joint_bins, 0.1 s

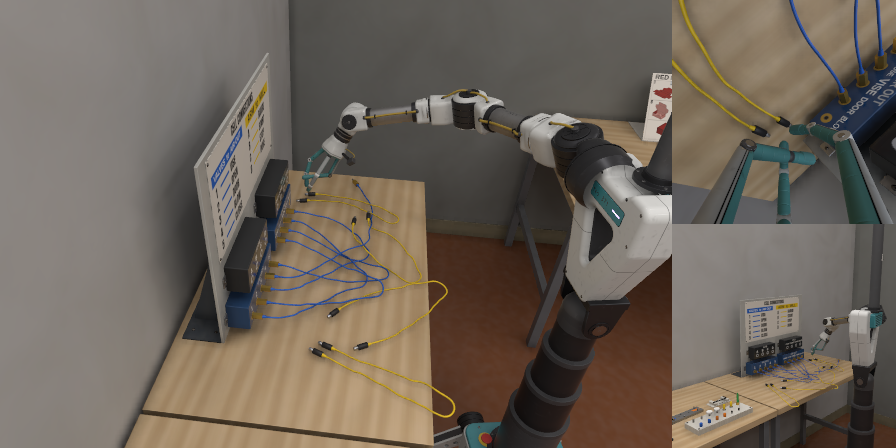R joints 65 71 -77 59 103 -49 -31, 622 -706 59, 49 9 -87, 85 16 50, 35, tips 0 41 169, 14 8 200, -13 8 199. Torso joints 449. Base. Camera 662 789 1052, -7 -79 -61, -100 7 3

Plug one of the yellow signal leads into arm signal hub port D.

125 127 125 131 122 135 142 52 128 128 128 128 128 128 128 128 128 128 128 128 128
